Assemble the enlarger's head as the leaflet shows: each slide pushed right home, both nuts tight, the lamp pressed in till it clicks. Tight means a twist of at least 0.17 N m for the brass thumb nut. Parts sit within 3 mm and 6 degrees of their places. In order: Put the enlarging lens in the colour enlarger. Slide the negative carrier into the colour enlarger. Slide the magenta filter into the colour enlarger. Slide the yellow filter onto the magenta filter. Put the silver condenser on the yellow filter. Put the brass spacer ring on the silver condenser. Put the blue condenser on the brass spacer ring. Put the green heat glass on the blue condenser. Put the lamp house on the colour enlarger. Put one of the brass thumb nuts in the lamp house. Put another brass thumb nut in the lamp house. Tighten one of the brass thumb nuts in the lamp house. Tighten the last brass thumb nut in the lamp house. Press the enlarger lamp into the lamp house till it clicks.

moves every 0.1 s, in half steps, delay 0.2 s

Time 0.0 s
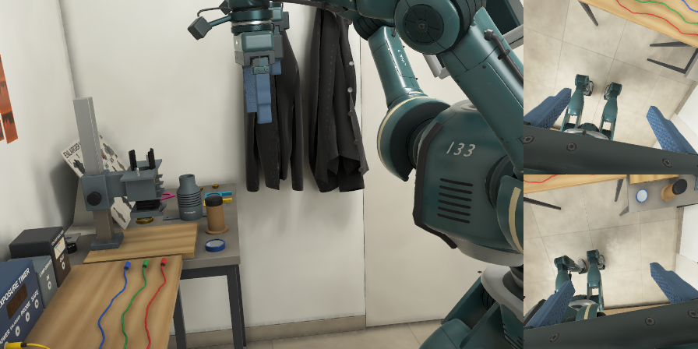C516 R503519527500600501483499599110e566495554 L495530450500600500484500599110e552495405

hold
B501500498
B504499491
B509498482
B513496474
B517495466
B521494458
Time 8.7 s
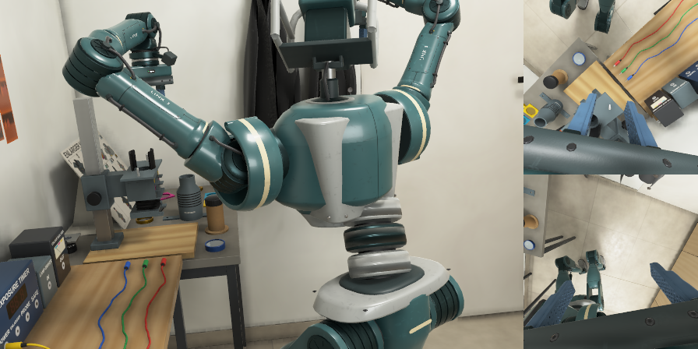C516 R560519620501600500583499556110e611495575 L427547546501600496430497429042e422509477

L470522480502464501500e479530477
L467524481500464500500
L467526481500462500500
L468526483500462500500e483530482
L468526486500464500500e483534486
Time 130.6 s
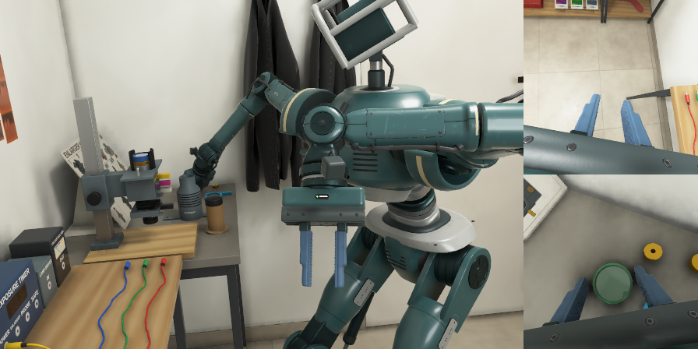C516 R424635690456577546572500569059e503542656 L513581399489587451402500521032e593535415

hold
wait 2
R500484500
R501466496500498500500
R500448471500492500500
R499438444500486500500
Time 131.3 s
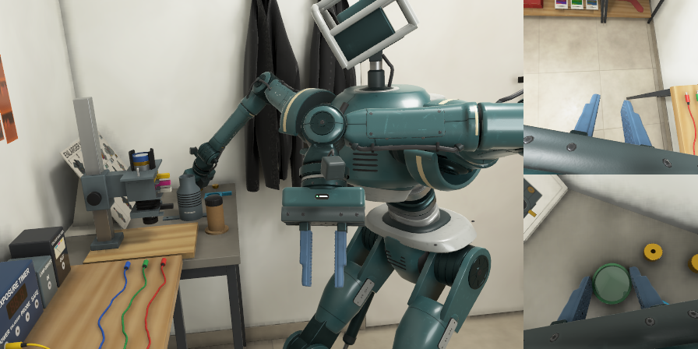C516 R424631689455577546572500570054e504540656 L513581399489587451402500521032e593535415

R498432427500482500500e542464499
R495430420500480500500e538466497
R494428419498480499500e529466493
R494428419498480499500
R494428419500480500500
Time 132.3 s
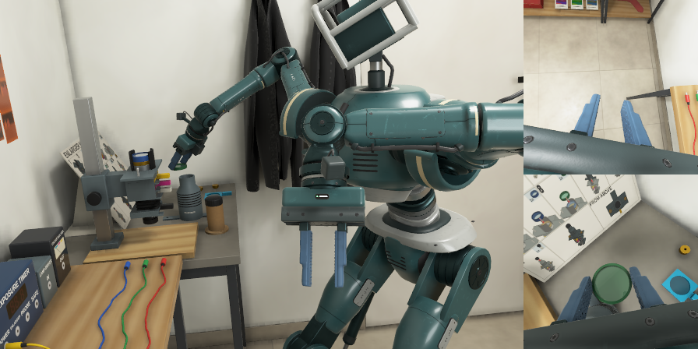C516 R421592647442577528543500591054e519522652 L513581399489587451402500521032e593535415

R489430419500482500500
R487432417500480500500
R489434416500480500500
R486438412500480500500
R486442409500480500500
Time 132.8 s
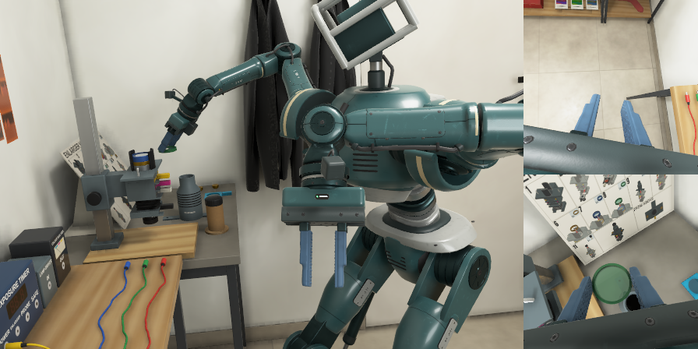C516 R418574626439577517527499596054e517519651 L513581399489587451402500521032e593536415

R485448406498480499500
R484458401497478501500
R483470398499478502500
R483488398499480502500e444486468
R486506402499480502500e449482464
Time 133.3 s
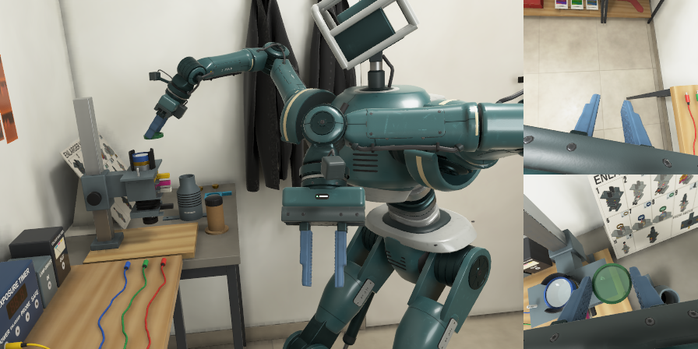C516 R414560596437578504505499600054e503519646 L513581400489587451402500521032e593536415

R489514426499484502500
R493514452498490499500
R497508479
R499502494499498502500
hold
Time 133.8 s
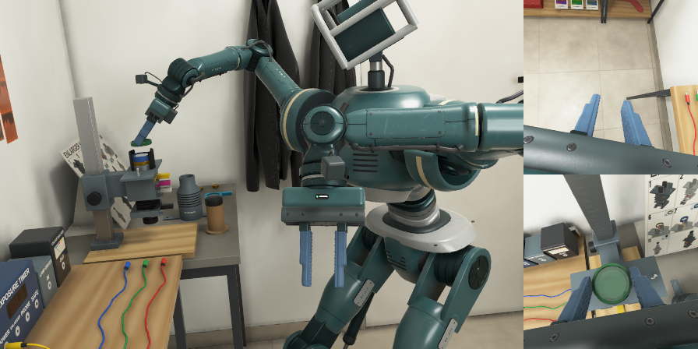C516 R412562579437578496493500600054e493515639 L513581399489587451402500521032e593536415

hold
R498508503
R498516506
R499518504500502500500
R502516501
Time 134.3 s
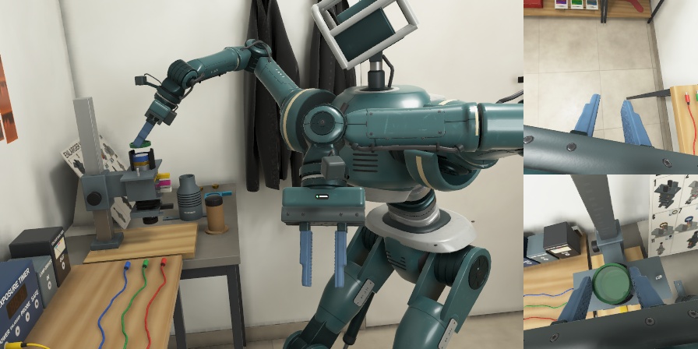C516 R411564579437577496493500600054e493516640 L513581399489587451402500521032e593536415

R500516500
R500516500
hold
hold
hold
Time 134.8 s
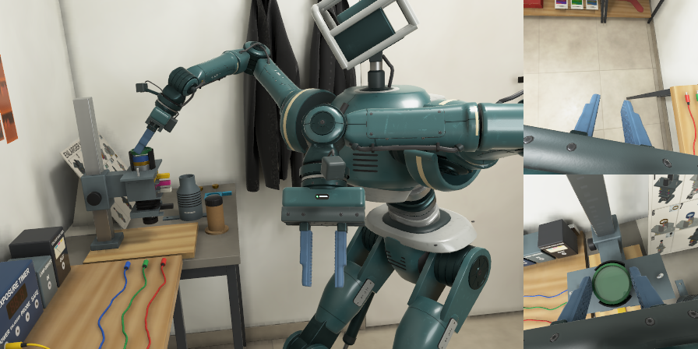C516 R411568580437577496494500600054e493517640 L513581399489587451402500521032e593536415

R501500498501500498518
hold
hold
hold
hold
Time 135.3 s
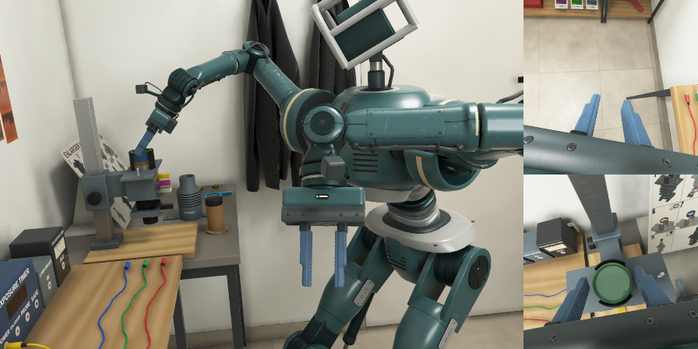C516 R411568579437578497494499600072e492517640 L513581399489587451402500521032e593536415

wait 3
R501486503
R501472506500504500500
R501468513499516494500
R502472523499528490500
R505480529501534488500
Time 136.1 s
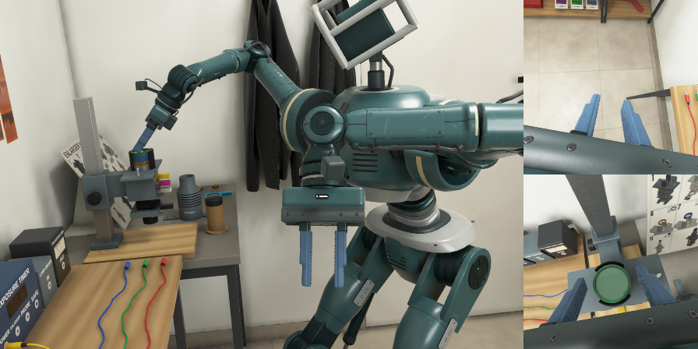C516 R412563581438579500499500600072e493515639 L513581399489587451402500521032e593536415

R505484532499534487500
R507488533498536489500
R507492536496536488500
R509498537496536488500
R509502537496536488500
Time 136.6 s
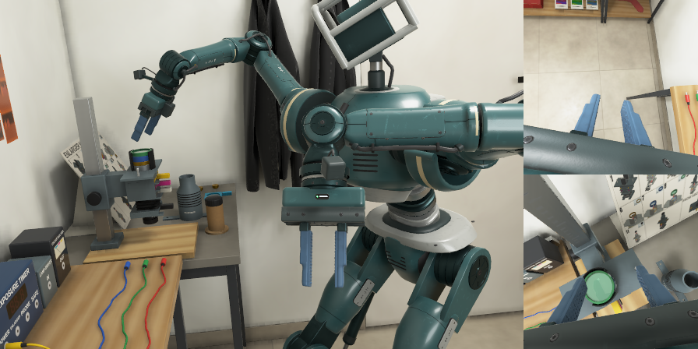C516 R413559590451585517532500595072e494508633 L513581399489587451402500521032e593536415

R511506538495536489500
R511512541495536489500
R513516542493536488500
R515520543492534490500
R515526546491534492500
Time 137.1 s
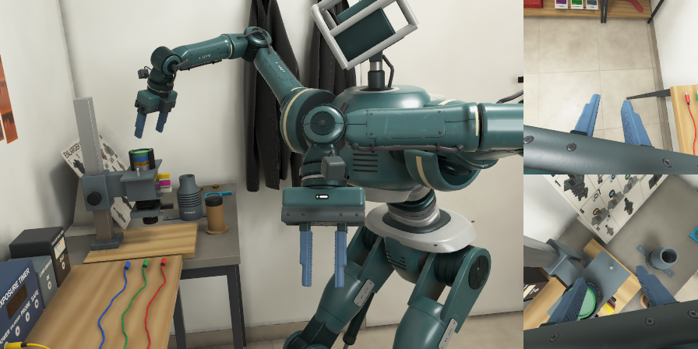C516 R416561599466590526560500580072e494507632 L513581399489587451402500521032e593536415

R517532547491536492500
R517536547491536492500
R519540548491536492500
R520548549490536493500
R522554550490534493500e512518522
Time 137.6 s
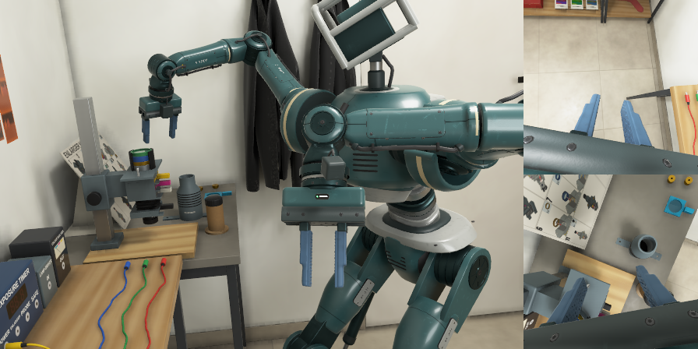C516 R421570614484595526585500552072e495511637 L513581399489587451402500521032e593536415

R524560551489534495500e513518523
R525564553489536495500e515520524
R531572551488534497500e518520524
R532572550489532498500
R526556536492526497500
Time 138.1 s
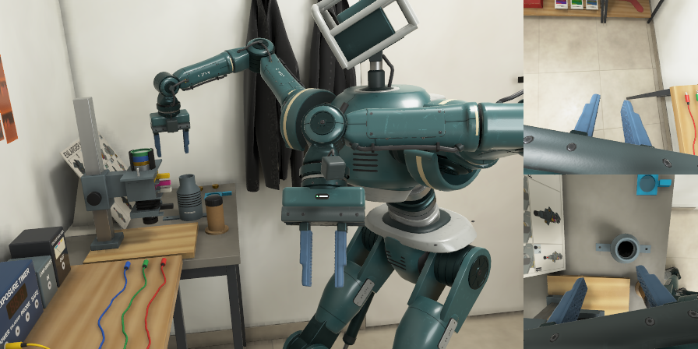C516 R427586627495598519597500524072e499517644 L513581399489587451402500521032e593535415

R519538522496516499500
R509518511
R502504504500502500500
hold
hold
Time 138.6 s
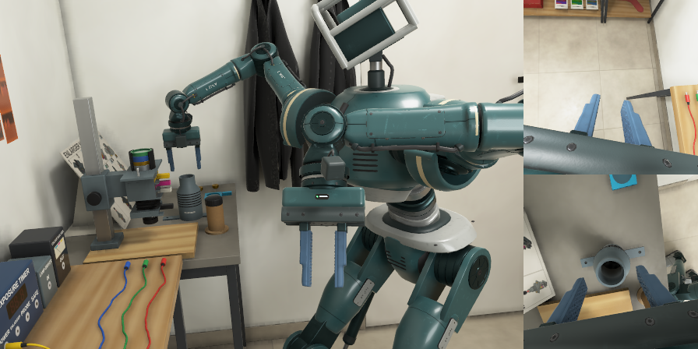C516 R432597634499599514600500507072e501519646 L513581399489587451402500521032e593535415

R499510497
R499522497500502500500
R498528499
R500528500500502500500
R501528498
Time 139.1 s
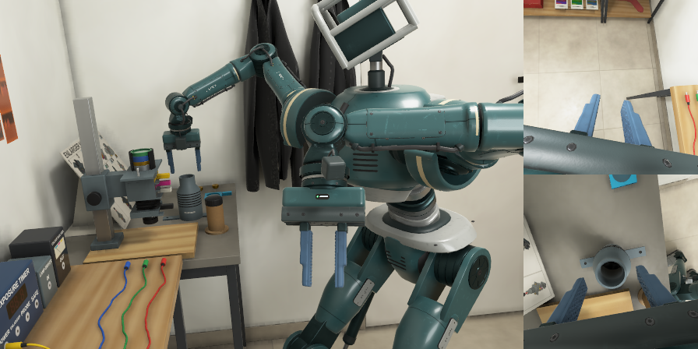C516 R432601634499599514600500506072e500520646 L513581399489587451402500521032e593535415

R501526498
R500522500
R500518500
R500512500
hold
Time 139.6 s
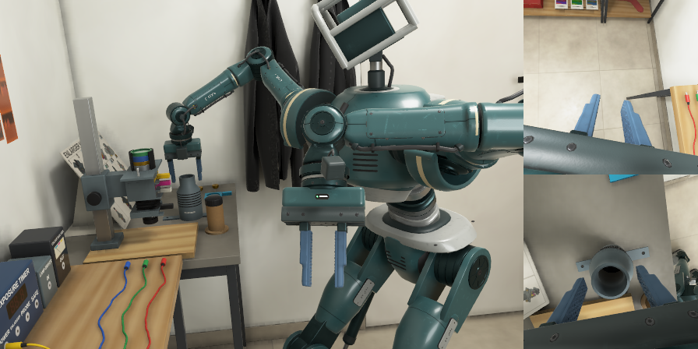C516 R432608634499599514600500505072e498522647 L513581399489587451402500521032e593535415

hold
R500498500500500500467
hold
hold
hold
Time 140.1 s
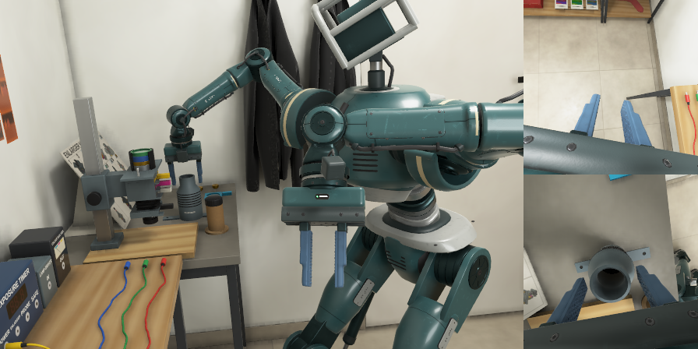C516 R432608634499599514600500505066e498523647 L513581399489587451402500521032e593535415

hold
hold
hold
hold
R500484500
R494466501500498500500
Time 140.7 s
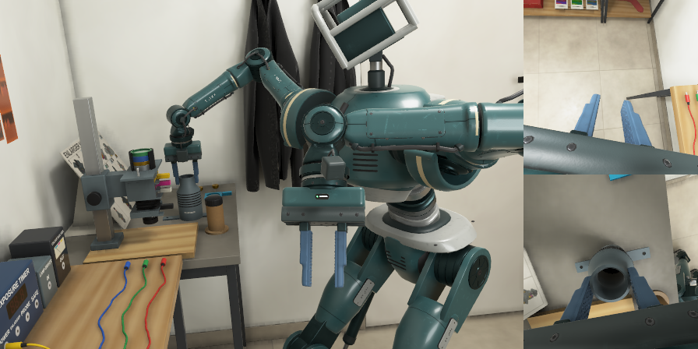C516 R432608634499599514600500505049e498523647 L513581399489587451402500521032e593535415

R473446504503488499500
R452434507506476502500
R441428506508468503500
R440422504508464503500
R446420498508464503500
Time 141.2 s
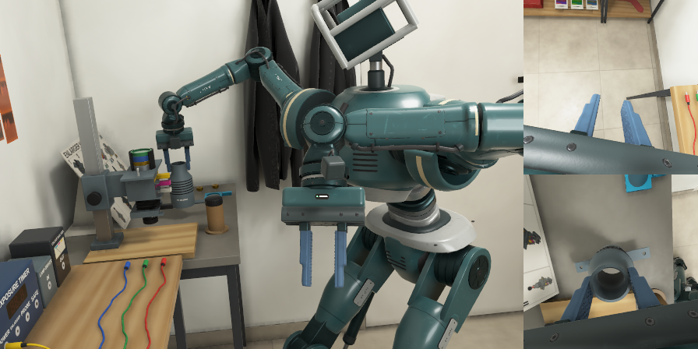C516 R421591635495598518597500525049e496522645 L513581399489587451402500521032e593535415

R452420492508464503500
R461418486507464504500
R468416479505464503500
R476414475505464503500e495470475
R482416469502464504500
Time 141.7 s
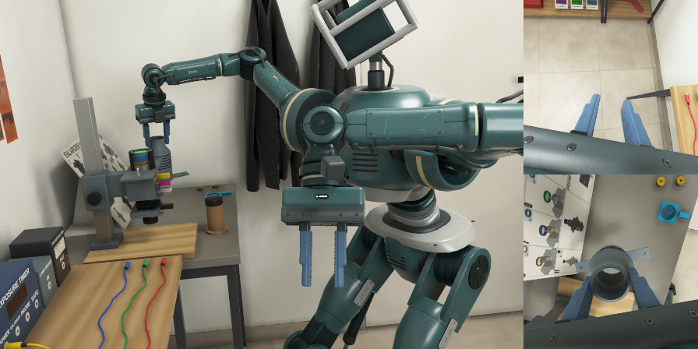C516 R410568631487597520582500557049e490520641 L513581400489587451402500521032e593535415

R489416462502464504500
R495418456503464502500
R501420451502462501500
R506424444500462500500
R511430440500464500500
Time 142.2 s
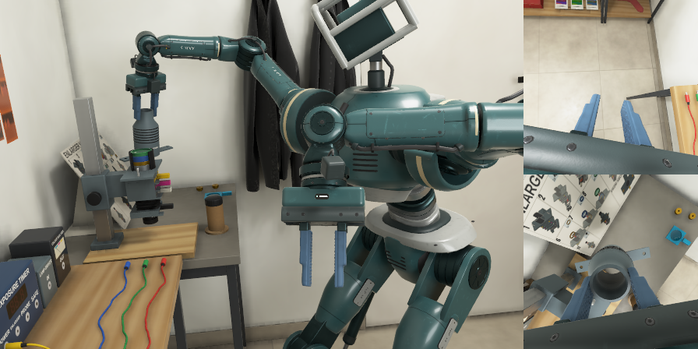C516 R409548620479596516560500580049e490512634 L513581399489587451402500521032e593535415

R514438435498464499500
R515446431498464496500
R514456428498464496500
R512472424499464494500
R510486423498464492500
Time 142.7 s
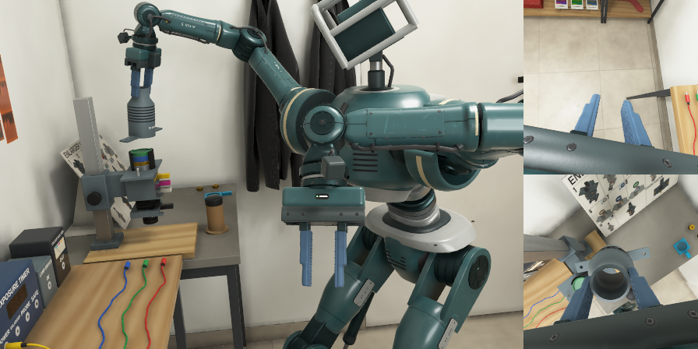C516 R413531600477597506524500597049e490505626 L513581399489587451402500521032e593535415

R504504421498466489500
R499520425498468489500
R494526443498474492500
R494522465499484494500
R497512483499492497500
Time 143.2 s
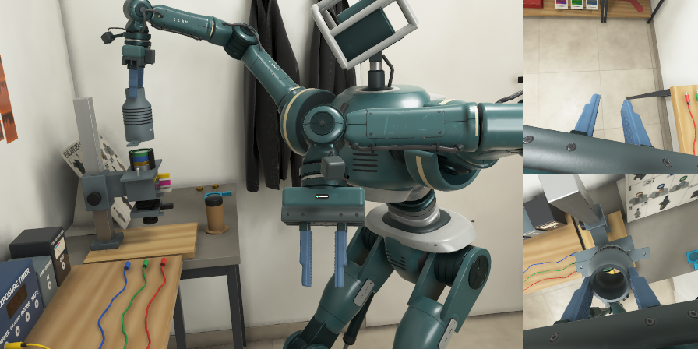C516 R413534582485599500497499600049e483504618 L513581399489587451402500521032e593535415

hold
hold
hold
hold
R503506499
R505514496
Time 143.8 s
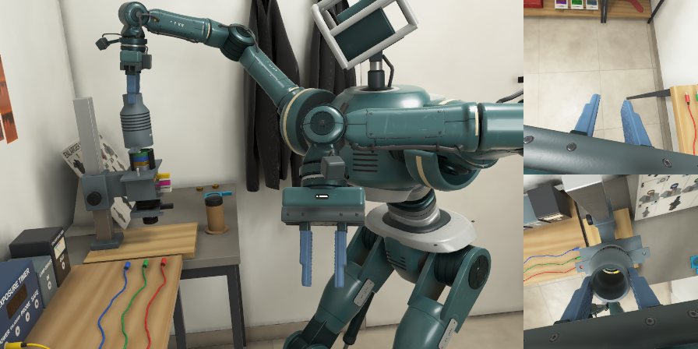C516 R413536579486599499493500600049e482504617 L513581399489587451402500521032e593535415

R505516496
R503518499
R500520500
R500522500
R501524498
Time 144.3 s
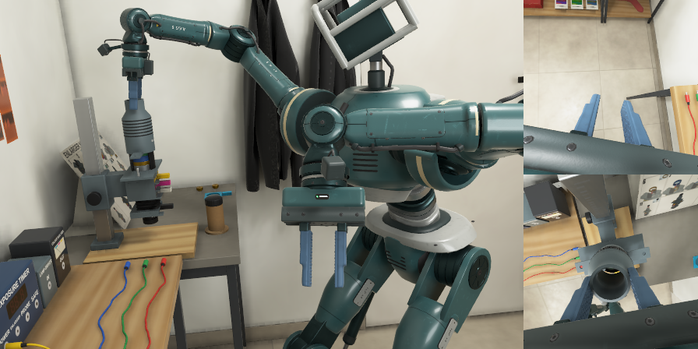C516 R413540579486599499493500600049e482505619 L513581399489587451402500521032e593535415

R501524498
R500518500
R502510501
R500506500501498498500
hold
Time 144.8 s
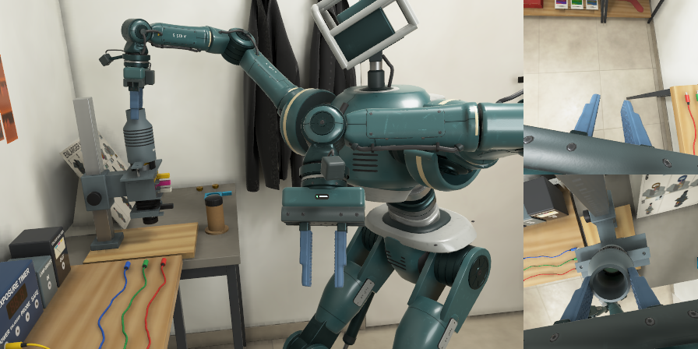C516 R414546579487599499493500600049e482507621 L513581399489587451402500521032e593535415

R500502500500502500500
R502500501499504502500
R500502500
R500504500500498500500
hold
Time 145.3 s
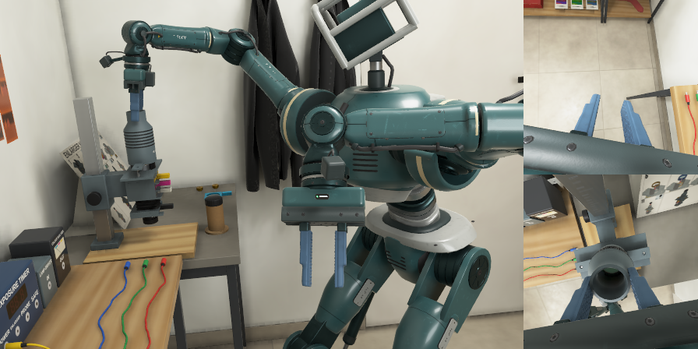C516 R414547579486599499494500600049e482507621 L513581399489587451402500521032e593535415

hold
hold
R500508500
R500518500
R500520500
R501516498
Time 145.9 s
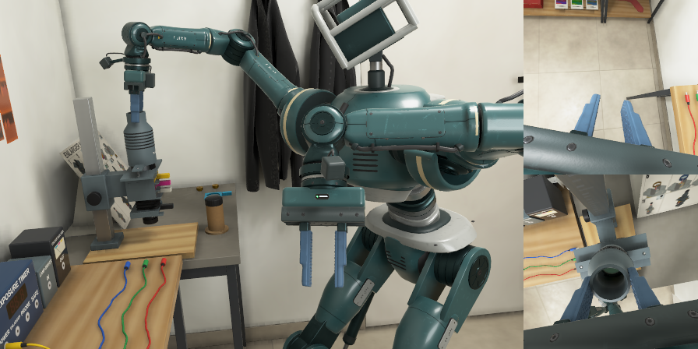C516 R413549579487599500493500600049e482508622 L513581399489587451402500521032e593535415

hold
hold
hold
R500502500500500500519
hold
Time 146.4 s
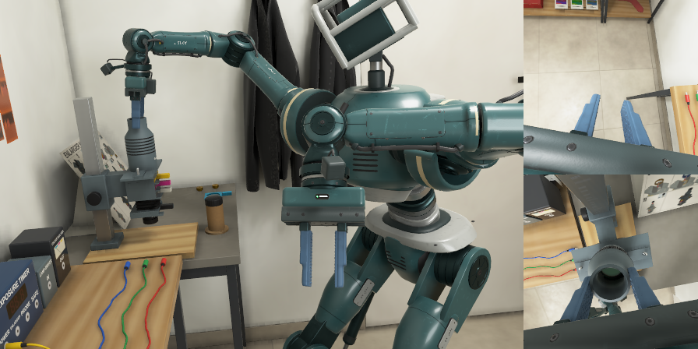C516 R414551579486599499493500600051e482509623 L513581399489587451402500521032e593535415

hold
hold
hold
hold
R500484500
R499468502
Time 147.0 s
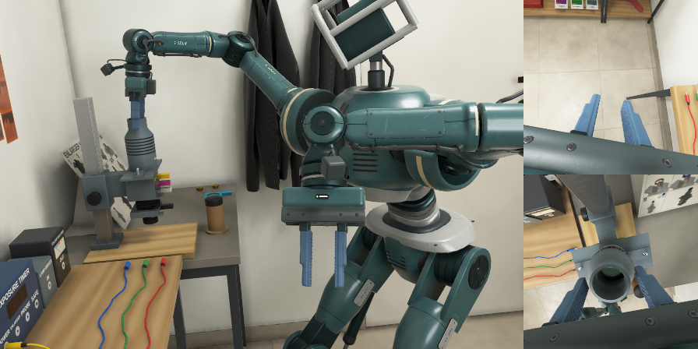C516 R414552579486599500493500600068e482509623 L513581399489587451402500521032e593535415

R497452508
R491446521500502500497
R474454547501508503500
R455470571501514506494
R443498582501520506500
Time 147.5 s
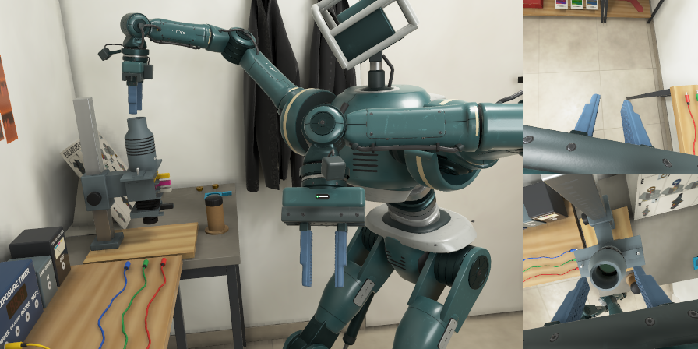C516 R411540584486599500496500600065e482506620 L513581399489587451402500521032e593535415

R442522581500526507495
R447544580502530508500
R455556578503532509495
R465566575503534509500
R473570573502534508500
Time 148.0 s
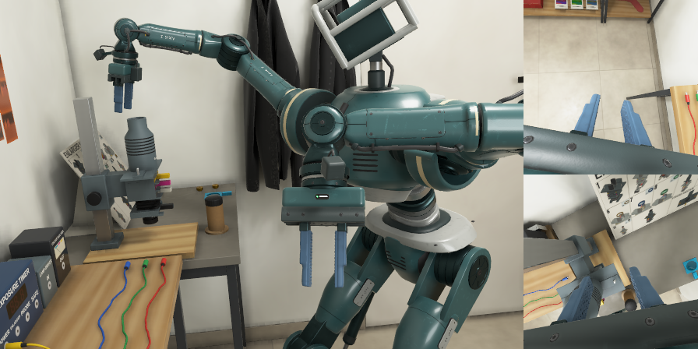C516 R396547607480598505521500598049e478512623 L513581399489587451402500521032e593535415

R483572573503534507500
R490572573504536508500
R499570571504536508500
R508570572503534507497
R514572574504534505500
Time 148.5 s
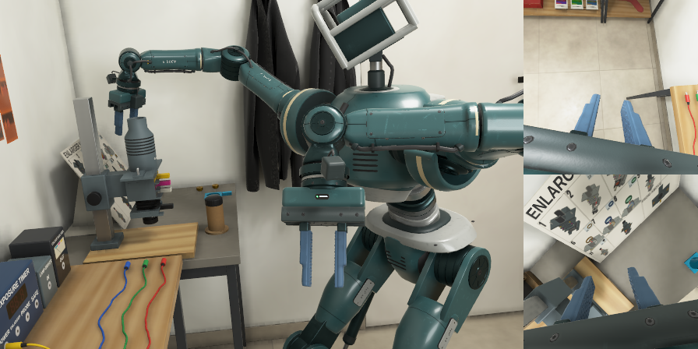C516 R392568629476596516555500583049e479520632 L513581399489587451402500521032e593535415

R520572575506534506500
R525568574506534506500
R531566573505534503500e521516526
R537564575505534503500e520508520
R542562574505534503500
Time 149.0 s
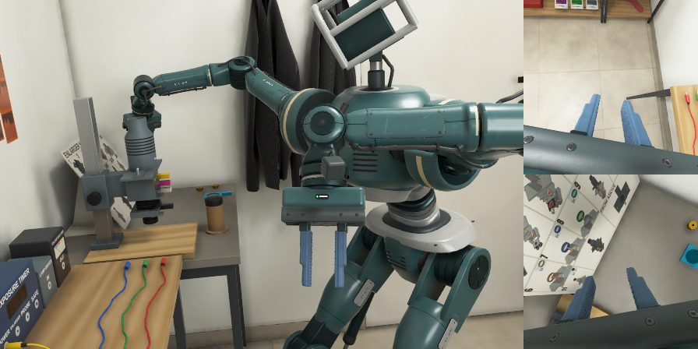C516 R399587651479594528580500560046e484528641 L513581399489587451402500521032e593535415

R545558573505532503500
R549556575506532502500
R553554576506532502500
R555552572506530502500
R558550572506530502500
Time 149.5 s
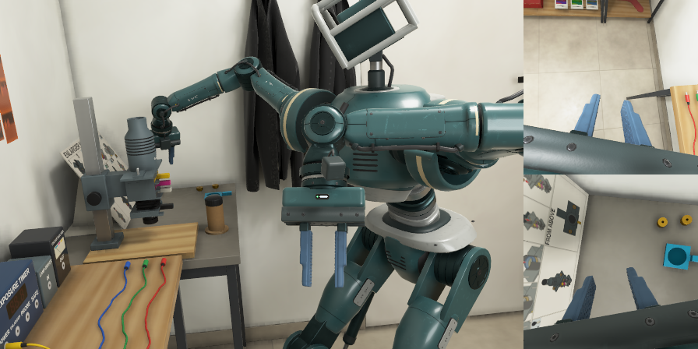C516 R411602670486592538593500535046e490529646 L513581399489587451402500521032e593535415

R561548571507530500500
R564546571507530500500
R565544572507530500500
R566542570506528499500
R567542568504528501500
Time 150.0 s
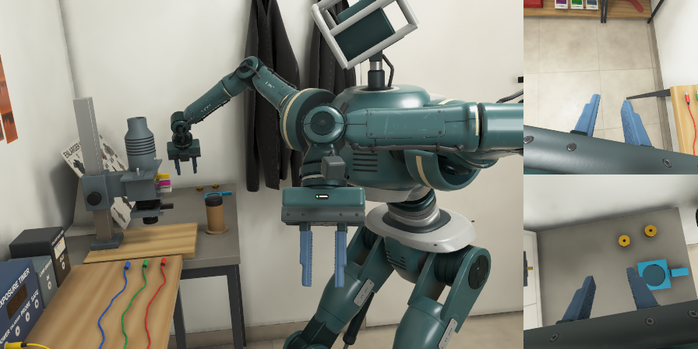C516 R430617692498589546600500504046e492529647 L513581399489587451402500521032e593535415

R569540567504528501500
R565536562506524499500
R550526547504518498500
R532516531503512499500
R514508514
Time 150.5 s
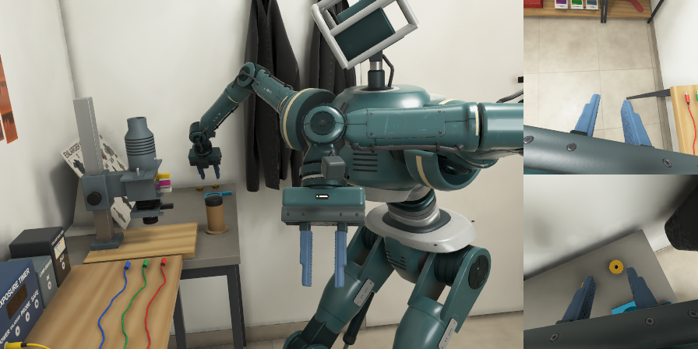C516 R446626708509587549598500482046e492533649 L513581399489587451402500521032e593535415

hold
hold
R497510505
R492522509
R493528507
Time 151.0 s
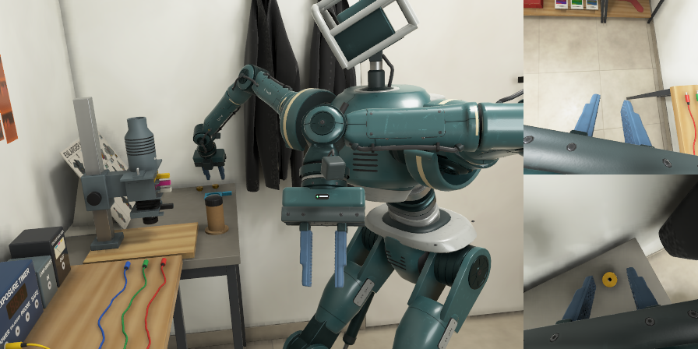C516 R446628710509587549598500481046e491535649 L513581399489587451402500521032e593535415

R498528503
R500526500
R500524500
hold
R500504500
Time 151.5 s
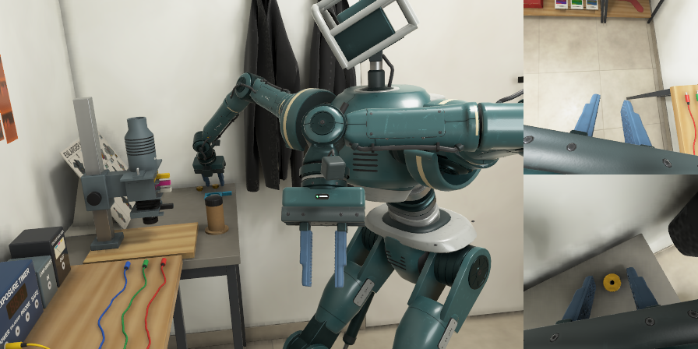C516 R446636710509587549598500481046e489541650 L513581399489587451402500521032e593535415

hold
R500500500500500500468
hold
hold
hold
hold
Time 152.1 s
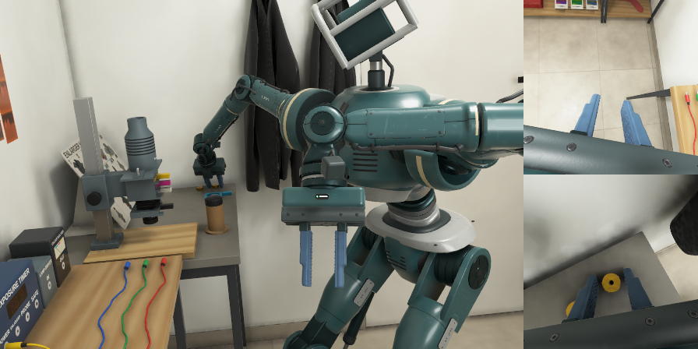C516 R446636710509587549598500481024e488541650 L513581399489587451402500521032e593535415

hold
hold
hold
R500484500500502500500
R499470497500504500500
R494464487500514500500
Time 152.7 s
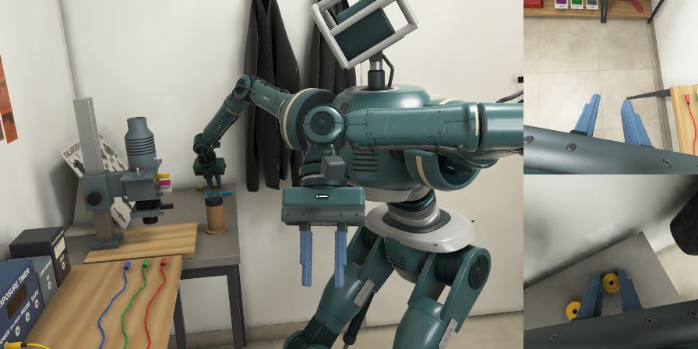C516 R446634710510587549598500481022e489541650 L513581400489587451402500521032e593535415

R489468476497524501500
R487472472497532501500
R486476467497536501500
R487476462497536501500
R487476462497536501500
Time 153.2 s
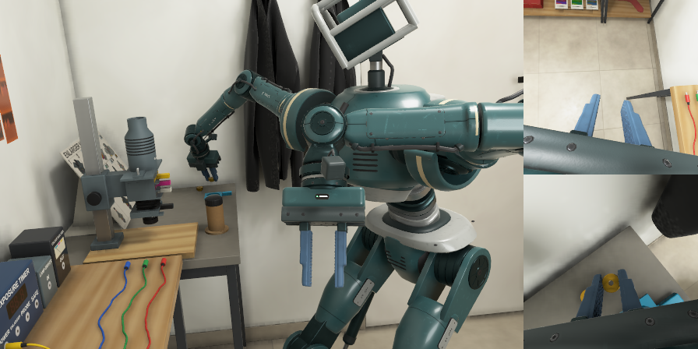C516 R443626704520588544591500458022e488539649 L513581399489587451402500521032e593535415

R487476462497538501500
R487476462498538503500
R487472462498536503500
R488472461497536501500
R489472459499538502500
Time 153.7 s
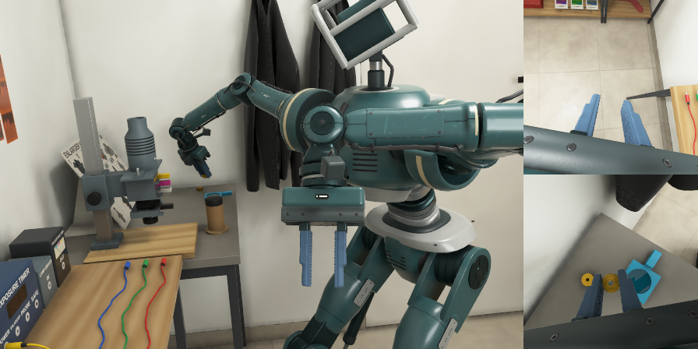C516 R439618693532589532570500429022e485541648 L513581399489587451402500521032e593535415

R489472459499538502500
R489470459499536502500
R489472459499536502500
R490470460499538502500
R489468459498538503500
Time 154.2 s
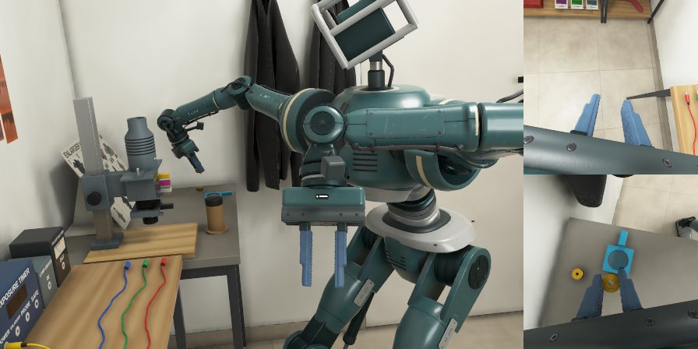C516 R436611681539590518541500409022e483543647 L513581399489587451402500521032e593535415

R490466457498536503500
R491466456501536503500
R491466456501538503500
R491466456499538502500
R491464456500538500500e497482491
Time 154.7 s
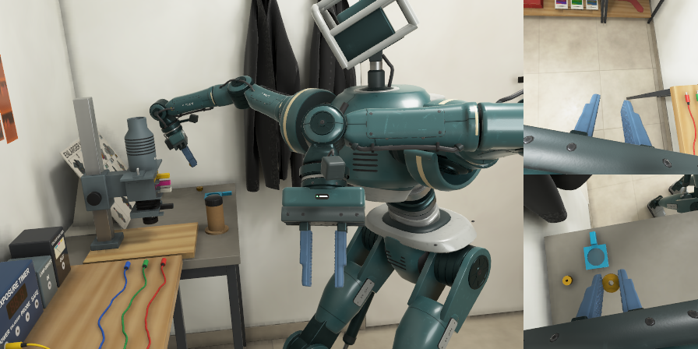C516 R433601669540592503506500400022e482542646 L513581399489587451402500521032e593535415

R490464453500536500500
R490464453499536502500
R490464453499538502500e505466489
R491462451500538500500
R490462450500538500500
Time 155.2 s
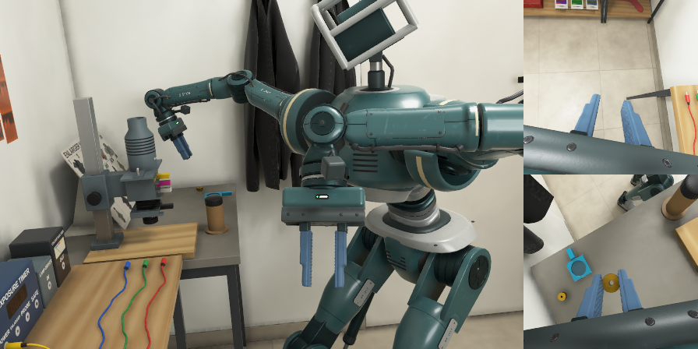C516 R430590655537592487467500406022e482535644 L513581400489587451402500521032e593536415

R490464450499538502500
R490464450500536500500
R491462448500536500500
R492462447500538500500
R490462446500538500500
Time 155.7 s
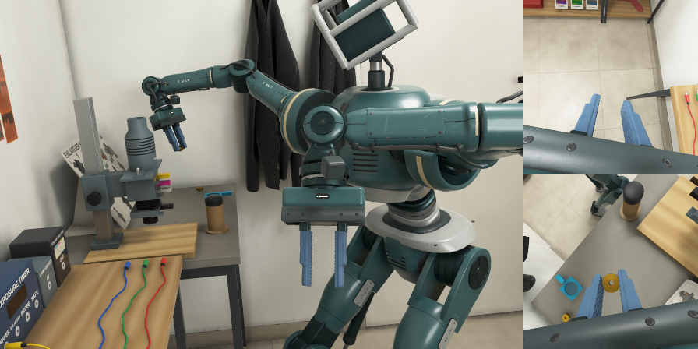C516 R428580640530592475436500423022e485529642 L513581399489587451402500521032e593536415

R489466445498538499500
R487466443497538498500
R486466441497538498500
R483470438497536501500
R483474436496536499500
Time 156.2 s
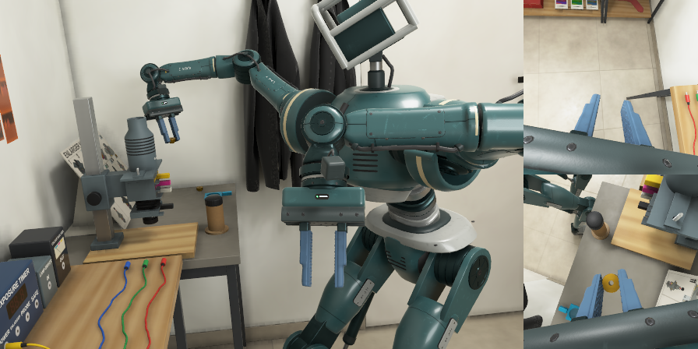C516 R424570624520591465413500451022e488522640 L513581399489587451402500521032e593536415

R479480434494538498500
R473486429494538498500
R466498425492536497500
R461510424489532498500
R465516441491524499500
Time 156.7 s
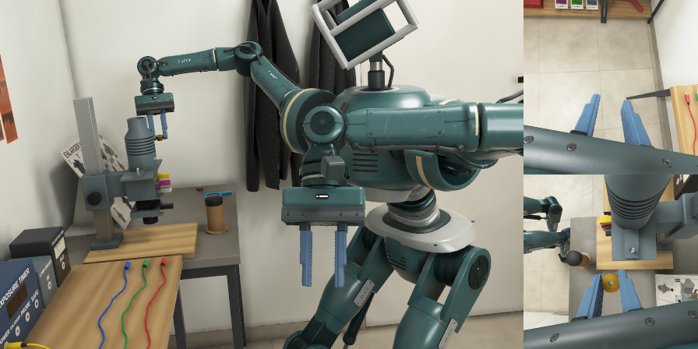C516 R417567604508589455401500483022e488516636 L513581399489587451402500521032e593536415

R474514464493514500500
R487508484
R496502495497502501500
hold
hold
